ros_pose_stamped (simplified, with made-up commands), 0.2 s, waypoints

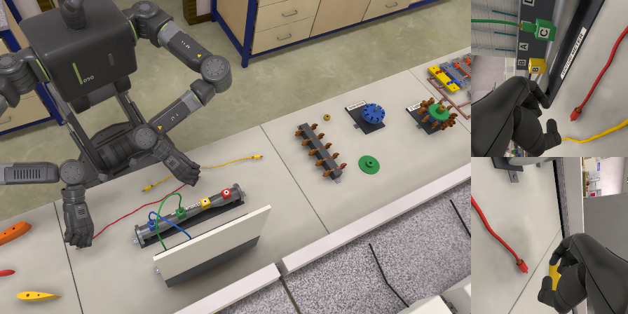R 500 -337 56, 8 -63 -78, 100 8 4, 10, tips 17 29 106, 18 65 108, 6 43 74, -10 40 66, -21 39 60. L 521 87 57, 12 62 -77, -99 15 -4, 9, tips 18 -29 106, 18 -64 108, 6 -43 74, -10 -40 66, -21 -39 60. Base. Camera 1006 -205 1120, -36 36 -86, 62 78 7
right_pose: {position: {x: 0.5003, y: -0.3371, z: 0.0565}, orientation: {x: 0.643, y: 0.689, z: -0.214, w: 0.257}}
right_gripper: {position: 0.0097}
right_thumb: {thumb_x: 0.0175, thumb_y: 0.0293, thumb_z: 0.1064}
right_index: {index_x: 0.0179, index_y: 0.0646, index_z: 0.1078}
right_middle: {middle_x: 0.0063, middle_y: 0.0433, middle_z: 0.0743}
right_ring: {ring_x: -0.0098, ring_y: 0.0400, ring_z: 0.0664}
right_little: {little_x: -0.0212, little_y: 0.0389, little_z: 0.0596}
left_pose: {position: {x: 0.5214, y: 0.0874, z: 0.0569}, orientation: {x: -0.618, y: 0.711, z: 0.205, w: 0.265}}
left_gripper: {position: 0.0093}
left_thumb: {thumb_x: 0.0175, thumb_y: -0.0293, thumb_z: 0.1060}
left_index: {index_x: 0.0179, index_y: -0.0641, index_z: 0.1076}
left_middle: {middle_x: 0.0064, middle_y: -0.0432, middle_z: 0.0744}
left_ring: {ring_x: -0.0095, ring_y: -0.0404, ring_z: 0.0662}
left_little: {little_x: -0.0212, little_y: -0.0392, little_z: 0.0597}
base: {forward: 0.0000, left: 0.0000, turn_left: 0.000}

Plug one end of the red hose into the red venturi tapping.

right_pose: {position: {x: 0.5005, y: -0.3371, z: 0.0526}, orientation: {x: 0.643, y: 0.689, z: -0.214, w: 0.257}}
right_gripper: {position: 0.0095}
right_thumb: {thumb_x: 0.0174, thumb_y: 0.0289, thumb_z: 0.1063}
right_index: {index_x: 0.0177, index_y: 0.0641, index_z: 0.1077}
right_middle: {middle_x: 0.0063, middle_y: 0.0439, middle_z: 0.0743}
right_ring: {ring_x: -0.0094, ring_y: 0.0400, ring_z: 0.0660}
right_little: {little_x: -0.0209, little_y: 0.0389, little_z: 0.0597}
left_pose: {position: {x: 0.5217, y: 0.0879, z: 0.0533}, orientation: {x: -0.618, y: 0.711, z: 0.206, w: 0.265}}
left_gripper: {position: 0.0095}
left_thumb: {thumb_x: 0.0175, thumb_y: -0.0289, thumb_z: 0.1059}
left_index: {index_x: 0.0177, index_y: -0.0639, index_z: 0.1076}
left_middle: {middle_x: 0.0063, middle_y: -0.0437, middle_z: 0.0744}
left_ring: {ring_x: -0.0100, ring_y: -0.0403, ring_z: 0.0660}
left_little: {little_x: -0.0210, little_y: -0.0392, little_z: 0.0600}
base: {forward: 0.0000, left: 0.0001, turn_left: 0.000}
